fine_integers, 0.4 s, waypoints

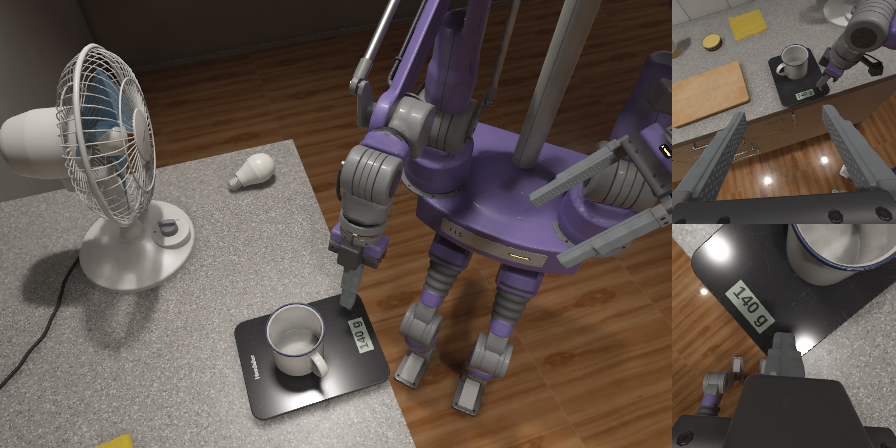R 397 -173 49, 28 0 -96, 1 -100 1, 0. L 363 66 337, 42 -61 -68, -85 -53 -5, 80. Camera 803 18 797, -56 -29 -78, -46 89 -1
39695,-17272,4863,31055,114,4454,0,36294,6586,33725,22560,-12775,10251,8000

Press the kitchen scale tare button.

39564,-17160,4020,31057,115,4451,0,36289,6599,33730,22564,-12767,10254,8000
